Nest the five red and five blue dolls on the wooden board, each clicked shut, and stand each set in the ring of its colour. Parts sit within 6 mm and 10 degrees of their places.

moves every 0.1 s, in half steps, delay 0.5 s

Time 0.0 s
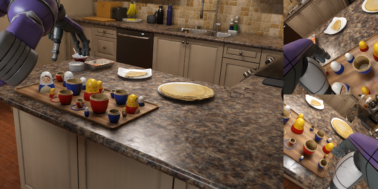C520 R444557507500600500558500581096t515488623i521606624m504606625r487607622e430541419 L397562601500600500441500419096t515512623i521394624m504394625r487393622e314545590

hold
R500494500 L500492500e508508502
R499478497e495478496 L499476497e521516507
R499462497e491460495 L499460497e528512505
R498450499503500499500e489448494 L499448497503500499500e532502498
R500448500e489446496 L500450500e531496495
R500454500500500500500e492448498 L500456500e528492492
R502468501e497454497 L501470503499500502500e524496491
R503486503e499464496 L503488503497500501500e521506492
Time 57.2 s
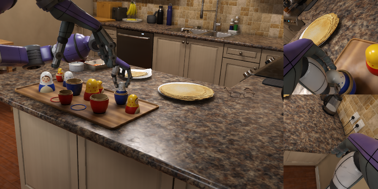C520 R469542423500600500594500535096t515488623i521606624m504606625r487607622e406522358 L485607586500600500408500460027t515475624i524432625m506433625r490457556e390578581

L489466513499498502500r500503506
L478476529500494500500t500505500r500502507
L463492551500490500500
L450506566500486500500r500500503
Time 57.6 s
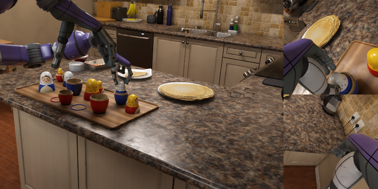C520 R469542423500600500594500535096t515488623i521606624m504606625r487607622e406522358 L485602586500600500408500460031t515477625i524430625m506431625r490457556e390576581

L446514571500486500500r500500502
L446522571500486500500e447498523
L448528572500486500500
L448532572500486500500
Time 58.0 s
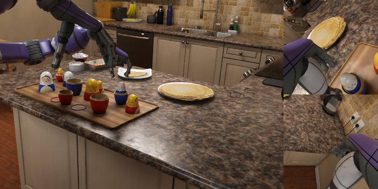C520 R469542423500600500594500535096t515488623i521606624m504606625r487607622e406522358 L482595591500600500410500457048t515485625i524422625m506422625r490460563e390573582

L446534571500486500500
L449536568500486500500
L461532551500490500500
L475526534500494500500
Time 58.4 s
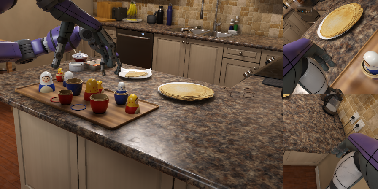C520 R469542423500600500594500535096t515488623i521606624m504606625r487607622e406522358 L470599606500600500415500448049t515485625i524422625m506421625r490460566e379574587

L489516515
hold
L500500500
hold
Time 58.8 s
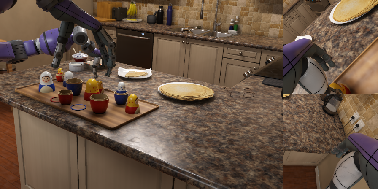C520 R469542423500600500594500535096t515488623i521606624m504606625r487607622e406522358 L459607621500600500420500439049t515485625i524422625m506421625r490460566e368575589

hold
hold
L500510500t500495500i500505500m500505500
L501524498
L498534499t500495500i500505500
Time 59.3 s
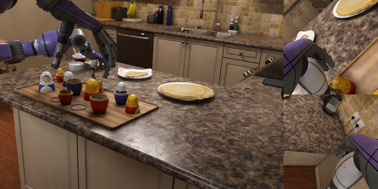C520 R469542423500600500594500535096t515488623i521606624m504606625r487607622e406522358 L456609624500600500421500438049t515485625i524422625m506421625r490460566e366575590

L500538500t500495500i500505500m500505500
L500528500t500496500i500505500
L501514498t500495500i500505500m500505500
L500504500t500495500i500505500m500505500
Lt500495500i500505500m500505500
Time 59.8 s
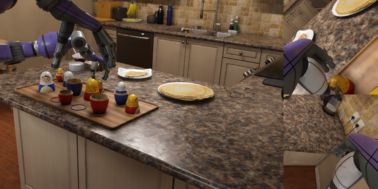C520 R469542423500600500594500535096t515488623i521606624m504606625r487607622e406522358 L456613624500600500421500438041t515482625i524426625m506426625r490460566e365576590

Lt499500500i500505500m500505500
Lt500496499i499502500m500501500
Lt500489497i499503498m500503498r500500498
Lt501481495i499505498m500505497r500500497
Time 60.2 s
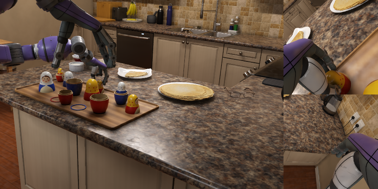C520 R469542423500600500594500535096t515488623i521606624m504606625r487607622e406522358 L456618624500600500421500438030t515477625i524432625m506431625r490460566e365578589

Li499507498m500506497
Li499508498m500507498r500500497
L500496500t501485496r500500497
L497478501500498500500
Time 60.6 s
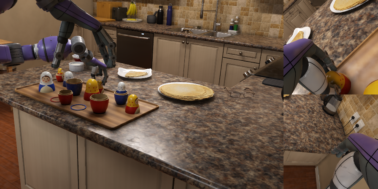C520 R469542423500600500594500535096t515488623i521606624m504606625r487607622e406522358 L456618624500600500421500438027t515476625i524435626m506433626r490460566e365578589

L492458506m500508497r500499497
L476448516500496500500
L458450527499492502500
L441452542499490502500r500499497
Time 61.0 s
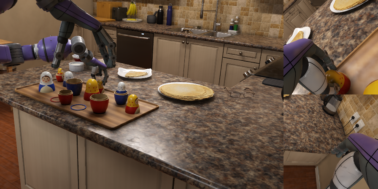C520 R469542423500600500594500535096t515488623i521606624m504606625r487607622e406522358 L456618624500600500421500438025t515473624i524434625m506433625r490460562e365578589

L424454554500486500500
L417458556500486500500
L415462557500486500500e444464505
L417466558500484500500
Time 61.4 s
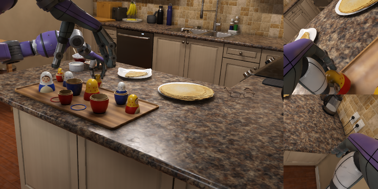C520 R469542423500600500594500535096t515488623i521606624m504606625r487607622e406522358 L453609626500600500423500436025t515473624i524434625m506433625r490459559e363576590

L416470559500484500500
L414474561500484500500
L414480559500484500500
L417490558499486502500
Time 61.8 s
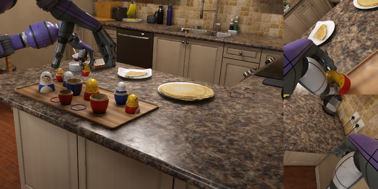C520 R469542423500600500594500535096t515488623i521606624m504606625r487607622e406522358 L436599638500600500430500429025t515474624i524434625m506433625r490458556e353570592

L422498553499486502500
L438506543500488500500
L457512530502492501500
L474522517
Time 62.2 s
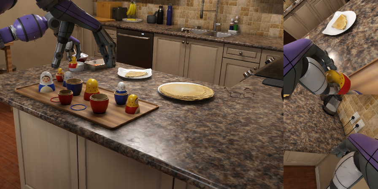C520 R469542423500600500594500535096t515488623i521606624m504606625r487607622e406522358 L418593650500600500439500421025t515474624i524434625m506433625r490458556e343564592

L489524507500498500500
L497516501
hold
hold
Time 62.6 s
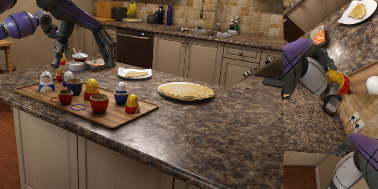C520 R469542423500600500594500535096t515488623i521606624m504606625r487607622e406522358 L402593661500600499447500415025t515474624i524434625m506433625r490458556e336560591

hold
hold
L503512499
L503526499
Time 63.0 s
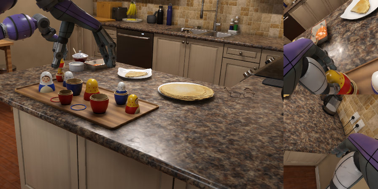C520 R469542423500600500594500535096t515488623i521606624m504606625r487607622e406522358 L400597662500600500448500415025t515474624i524434625m506433625r490458556e334560590

L501538498
L501542498
L498536499
L497522501t502485496r500499499
L500510500
hold
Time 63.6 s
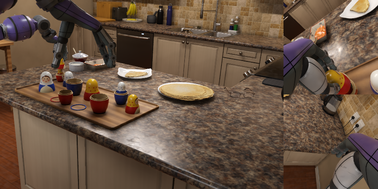C520 R469542423500600500594500535096t515488623i521606624m504606625r487607622e406522358 L400600662500600500448500415025t515474624i524434625m506433625r490458556e334560590

hold
L500500500
hold
L500506500
